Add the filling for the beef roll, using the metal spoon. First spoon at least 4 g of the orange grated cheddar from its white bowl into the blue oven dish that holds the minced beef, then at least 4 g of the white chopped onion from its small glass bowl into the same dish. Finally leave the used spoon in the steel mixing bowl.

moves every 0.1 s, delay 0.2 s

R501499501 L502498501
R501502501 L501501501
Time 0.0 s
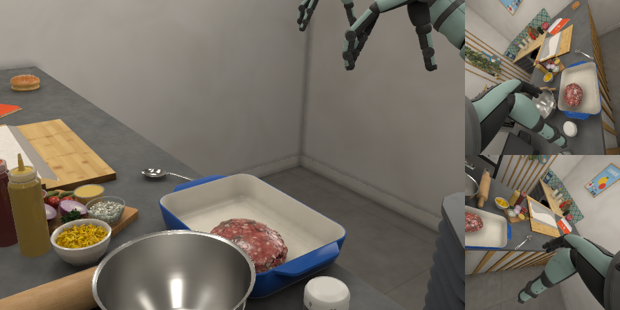C522 R548529495500600500402500517081t513490603i518589604m503590605e603506556 L551528408500600500598500483081t513510603i518411604m503411605e589520340

R500508501e501504500 L500508501e501506500
R499515501e502509500 L499516501e500513499
R499522501e499515501 L499521500500500499500e499519499
R500524500500500499500e498518502 L499523500e499520498
R501523500e496519502 L500523501e497522499
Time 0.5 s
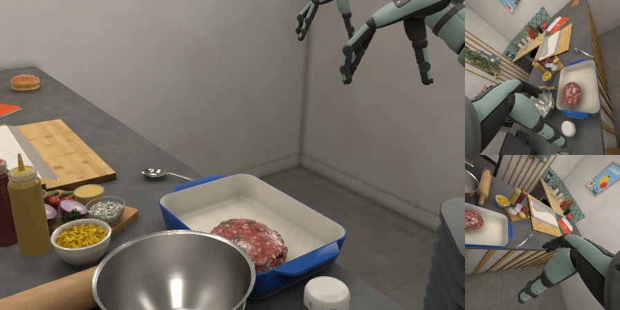C522 R547537496500600500402500517081t513490603i518589604m503590605e604510556 L550536408501600500598499483081t513510603i518411604m503411605e589525340

R501519501e496519502 L502519501e495522500
R502516501e496519502 L503516500e495521501
R502517500e496520502 L502517500e494522501
R502519500e495521502 L502519501e493523501
R502518500e495521502 L502518501e493523501
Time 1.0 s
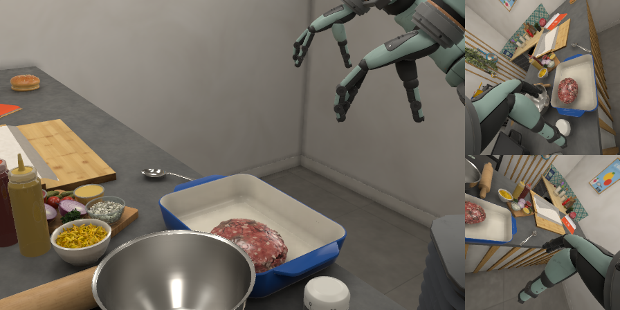C522 R547549496501600500402501517081t513490603i518589604m503590605e602521558 L550548408501600500598499483081t513510603i518411604m503411605e588537339

R503516500e496520502 L502516500e493523501
R504511500500500501500e497518501 L503512499500500501500e492522502
R505503500e500511500 L505504500e494514503
L505498500
R503497500
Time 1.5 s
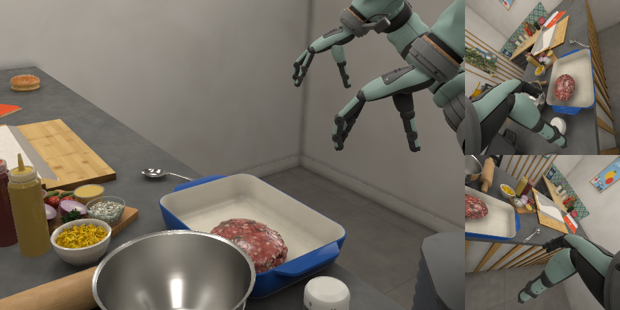C522 R547557495501600500402501517081t513490603i518589604m503590605e600531558 L550556408500600500598500483081t513510603i518411604m503411605e584549340

hold
L501500501
hold
Rt504502501i500502499
Rt528520501i501511495m500507499
